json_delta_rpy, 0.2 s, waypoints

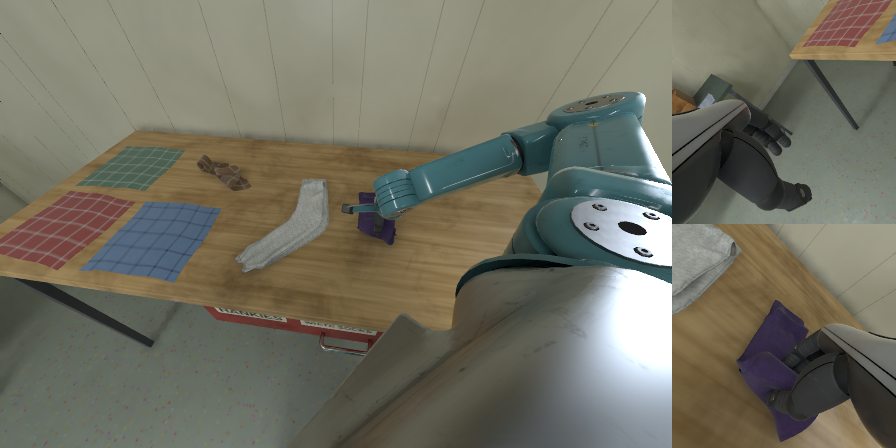R 360 -432 832, -3 4 -100, 54 -84 -5, 14, tips 16 36 123, 21 64 125, 4 65 125. L 515 380 953, 0 0 -100, -95 -30 0, 50, tips 15 -14 124, 21 -79 125, 4 -79 125. Base. Head -45 48. Camera 142 -56 1315, 47 -47 -74, -71 -71 0

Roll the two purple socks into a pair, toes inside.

{"right": {"position": {"x": 1.1, "y": -1.9, "z": 6.2}, "rotation": {"roll": 5.7, "pitch": 3.5, "yaw": 0.7}, "grip": 0.00, "thumb": {"thumb_x": 0.0, "thumb_y": 6.1, "thumb_z": -2.0}, "index": {"index_x": -0.9, "index_y": -4.8, "index_z": -0.9}, "middle": {"middle_x": 0.2, "middle_y": -2.8, "middle_z": -1.1}}, "left": {"position": {"x": 0.0, "y": -0.1, "z": -0.1}, "thumb": {"thumb_x": 0.1, "thumb_y": 0.3, "thumb_z": 0.0}, "index": {"index_x": -0.1, "index_y": 0.1, "index_z": 0.0}, "middle": {"middle_x": 0.1, "middle_y": 0.5, "middle_z": 0.0}}, "base": {"forward": 0.0, "left": 0.2, "turn_left": 0.0}}
